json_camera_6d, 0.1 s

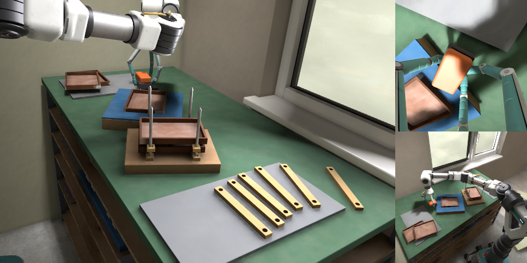R -203 -194 1335, -12 92 37, 90 -6 43, 35, tips 0 -45 198, 6 12 194, -8 12 195. Base. Camera 1290, 8 -89 -44
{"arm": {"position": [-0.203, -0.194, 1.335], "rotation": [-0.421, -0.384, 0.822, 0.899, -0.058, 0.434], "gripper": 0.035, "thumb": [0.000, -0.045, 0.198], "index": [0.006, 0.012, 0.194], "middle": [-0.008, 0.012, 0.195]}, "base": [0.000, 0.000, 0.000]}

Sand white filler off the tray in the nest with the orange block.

{"arm": {"position": [-0.203, -0.194, 1.336], "rotation": [-0.445, -0.387, 0.807, 0.887, -0.071, 0.455], "gripper": 0.020, "thumb": [0.000, -0.005, 0.189], "index": [0.004, -0.012, 0.189], "middle": [-0.012, -0.011, 0.192]}, "base": [0.000, 0.000, 0.000]}
